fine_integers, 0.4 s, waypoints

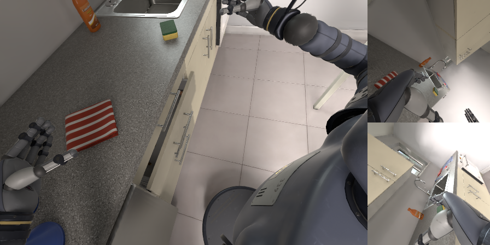R 527 -281 575, 77 64 8, 64 -77 -2, 96, tips 15 -12 123, 21 106 124, 4 106 125, -13 107 122, -28 104 102. L 456 277 565, 20 -98 1, -98 -20 -4, 96, tips 15 12 123, 21 -106 124, 4 -106 125, -13 -107 122, -28 -104 102. Camera 150 148 839, 47 -25 -85, -64 -76 -13
52729,-28133,57482,-17412,-6068,-18662,9600,1492,-1200,12307,2112,10562,12425,393,10631,12533,-1256,10666,12164,-2815,10434,10224,45621,27699,56492,13345,-11311,13917,9600,1502,1195,12310,2112,-10563,12425,397,-10616,12531,-1257,-10692,12153,-2815,-10437,10222

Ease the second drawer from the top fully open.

53112,-27849,56237,-17586,-6647,-18548,8209,1493,-79,12413,2111,9227,12536,393,9416,12532,-1256,9450,12164,-2815,9534,10724,45621,27699,56492,13345,-11311,13917,9600,1502,1195,12310,2112,-10563,12425,397,-10616,12531,-1257,-10692,12153,-2815,-10437,10222
